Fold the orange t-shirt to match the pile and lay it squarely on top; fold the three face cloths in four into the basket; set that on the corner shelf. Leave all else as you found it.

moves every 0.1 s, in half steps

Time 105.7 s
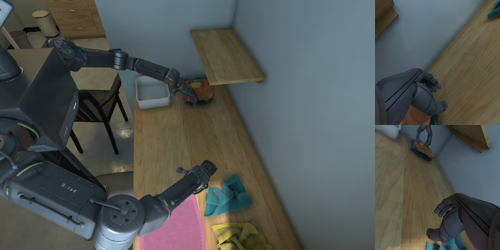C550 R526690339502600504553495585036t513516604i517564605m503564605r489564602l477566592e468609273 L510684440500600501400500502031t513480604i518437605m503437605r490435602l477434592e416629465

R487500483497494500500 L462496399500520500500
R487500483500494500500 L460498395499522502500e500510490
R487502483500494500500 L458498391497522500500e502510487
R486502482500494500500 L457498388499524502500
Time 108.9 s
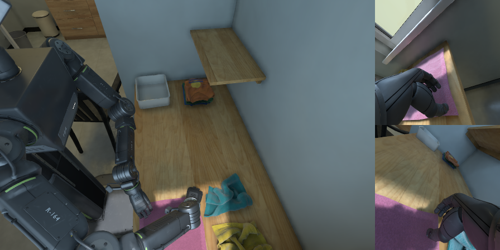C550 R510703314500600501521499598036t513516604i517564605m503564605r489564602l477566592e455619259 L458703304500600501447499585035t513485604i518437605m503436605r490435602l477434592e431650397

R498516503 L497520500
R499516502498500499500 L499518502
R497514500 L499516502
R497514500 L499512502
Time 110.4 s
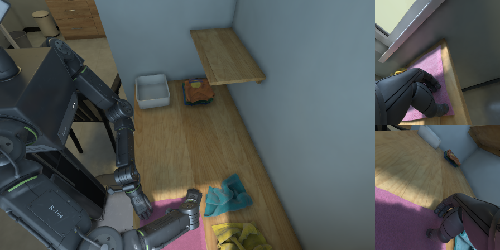C550 R510708314501600500521499598035t513515604i518562605m503562605r489563602l477564592e454623261 L459708303500600500447500585034t513484604i517438605m503437605r490437602l477436592e429651395

R497502498r500495500l500495500 L501502498r500506500l500505500
R496502495i500495500m500495500r500495500l500495500 L502502497t500496500i500505500m500505500r500506500l500505500
R496502492t500504500i500495500m500495500r500495500l500495500 L502502497t500496500i500505500m500505500r500506500l500505500
R496502492t500504500i500495500m500495500r500495500l500495500 L502502497t500496500i500505500r500506500l500505500
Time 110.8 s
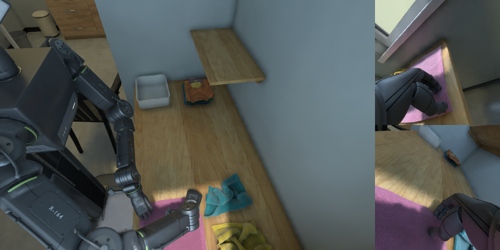C550 R510708313500600500521500598024t513520604i517557605m504556605r489556602l477558592e454623261 L459708302500600500447500585025t513480604i517443605m503443605r490445603l477443592e429651394

R495502494t499504500i500495500m500495500r500495500l500495500 L502502497t500496500i500505500m500505500r500506500l500505500
R495502494t499504500i500494500m500495500r500495500l500495500e503496500 L503502495t500496500i500505500m500505500r500506500l500505500
R495502494t499504500i500494500m500495500r500495500l500495500 L503502495t500495500i500506500m500505500r500506500l500505500
R496502495t500504500i500494500m500495500r500495500l500495500 L503504495500500500500t500495500i500506500m500505500r500506500l500505500
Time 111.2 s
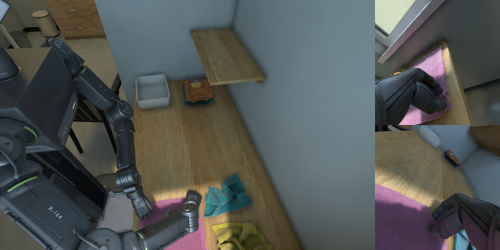C550 R510708312500600500521500598014t513524604i517551606m504551605r489551602l477552592e454622260 L460708301500600500447500585016t512477605i517448606m503448605r490451603l477448592e429650393

R496504495t500504500i500494500m500495500r500495500l500495500 L502504497t500495500i500506500m500505500r500506500l500505500
R496504495t500504500i500494500m500495500r500495500l500495500 L502504497t500495500i500506500m500505500r500506499l500505500
R495504494t500505500i500493499m500495500r500494500l500495500 L502504497t500494500i500507500m500505500r500506499l500505500
R496504492t500505500i500493498m500495500r500494500l500495500 L503504495t500493500i500507499m500505500r500505500l500505500
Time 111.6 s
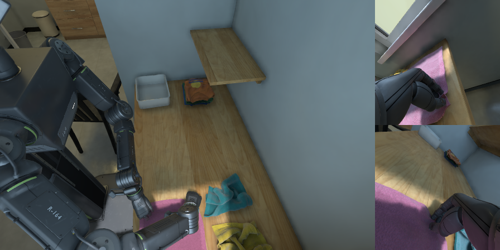C550 R510708311501600500521500598004t513528605i518545606m503544605r489543602l476545592e454622260 L461708300500600500447500585006t512473605i517456606m503454605r490459602l477455592e430650391

Rt500506500i500493498m500495500r501494500l500495500 L503504495t501492499i500507498m500505500l500505500
R496504495t500507500i500498500m500494500l500495500 Lt501496499m500505500l500504500
Rt500509497i499494498m500497498 Lm500506500
Rt502524491i498486495m501492496 Lt502488497i500505498m500502499
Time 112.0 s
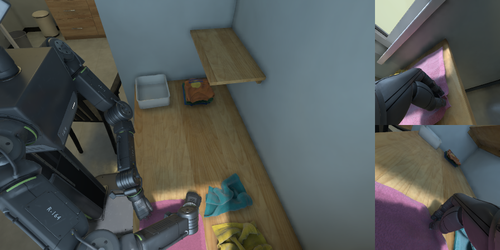C550 R509708311501600500521500598002t513529606i518544606m503543606r490538602l476540592e454622259 L461708299500600500447500585003t512474606i518459605m503459606r490462602l476460592e430649390

Rt504536482i498479490m501488494 L499504502t503474491i499511495m501504497
Rt505539478i498478488m501487493 Lt505463482i498518491m501507495
R498504499 Lt506461479i497520490m501509495
hold
Rt505538479 Li497521489
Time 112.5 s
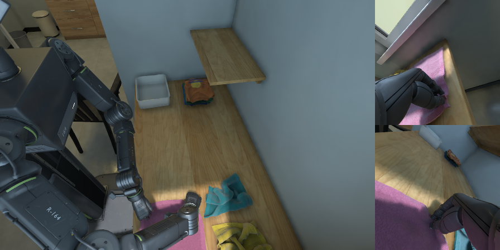C550 R509708311500600500521500598000t513530605i518544606m503543606r490538602l476540592e454622259 L461708299500600500447500585000t511470605i518457606m502459605r490462602l477460592e430649390

Ri497477488 Lt507462479i497522488
hold
R496500502 L501500506
R497496505 L499494509
R496488509 L498488513m503509495
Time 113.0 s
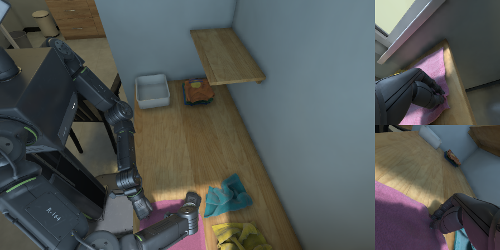C550 R509708311500600500521500598000t513530605i518544606m503543606r490538602l476540592e454622259 L461708300500600501447500585000t510468605i519457606m501459605r490462602l477460592e430650391

R495482514 L497482515
R496476519 L496476519
R494474523 L495474524
R493478530 L493480530
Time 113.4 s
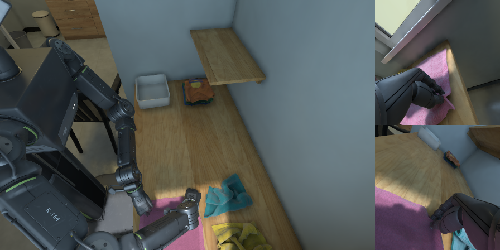C550 R509704314500600500521500598000t513530605i518544606m503543606r490538602l476540592e454620258 L461704303500600500447500585000t510467604i519458606m501458605r490462602l477460592e431650395

R493484537 L493486537
R492490546 L492490546
R490490555 L490492555
R489490563e523492526 L490492562e502500563
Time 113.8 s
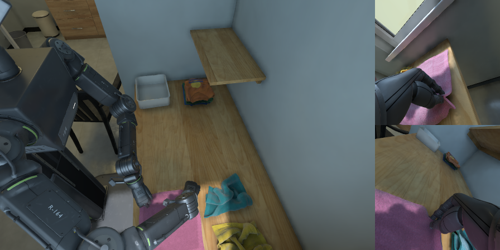C550 R508703322500600500521500598000t513530605i518544606m503543606r490538602l476540592e456618260 L460702311500600500447500585000t510467604i519458606m501458605r490462602l477460592e431651402

R488492568e524492532 L488494568e501498567
R489494573e526496539 L488496572
R489496573e525496540 L488496575
R488494575 L488496575
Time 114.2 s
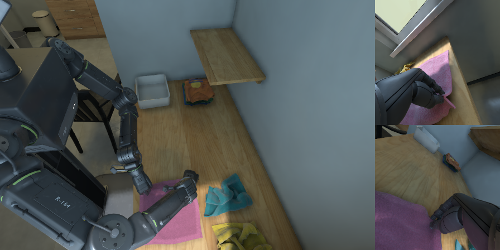C550 R507702333500600500521500598000t513530605i518544606m503543606r490538602l476540592e461617266 L458702322500600500447500585000t510467604i519458606m501458605r490462602l477460592e430651415

R487496577 L490496576
R486496578 L489498578
R487496577 L489500578
R490496576 L488500575
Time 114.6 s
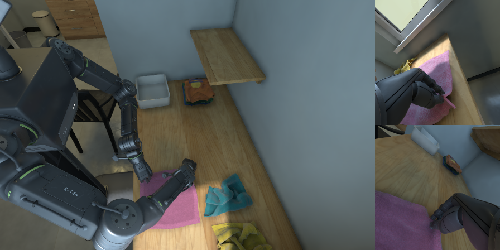C550 R505702346500600500521500598000t513530605i518544606m503543606r490538602l476540592e465616274 L457701335500600500447500585000t510467604i519458606m501458605r490462602l477460592e427650428

R490498576500502500500e522494558 L489500573
R488498575e521494560 L490498572
R489498573e519494560 L491500575
R491498575501502498500e515498562 L491500575
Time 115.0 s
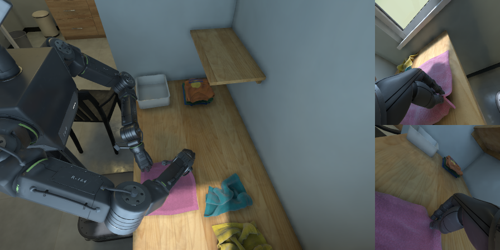C550 R504701361500600500522500598000t513530605i518544606m503543606r490538602l476540592e469615284 L455701350500600500447500585000t510467604i519458606m501458605r490462602l477460592e424647440

R491498575e514500567 L491500575
R492498576500502500500 L492500576
R492498576500502500500 L494498574
R493498571 L493498571
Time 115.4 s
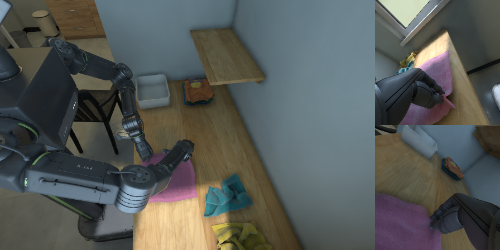C550 R503701374500600500523500597000t513530605i518544606m503543606r490538602l476540592e471615295 L454701363500600500447500585000t510467604i519458606m501458605r490462602l477460592e419642451

R491498567501502498500 L494500567
R493498561 L496500561
R493498554501502498500 L496500554
R495498545 L496500546
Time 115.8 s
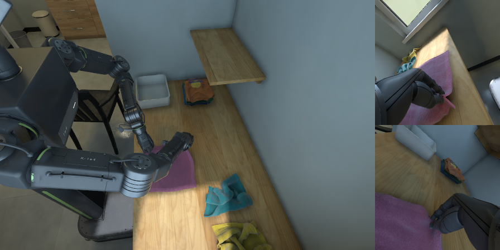C550 R502701385500600500524500597000t513530605i518544606m503543606r490538602l476540592e471617305 L454701374500600500447500585000t510467604i519458606m501458605r490462602l477460592e415637459

R496498536500502500500 L496500536
R496498529 L496498529
R496498522 L496498522e498480516
L498498513
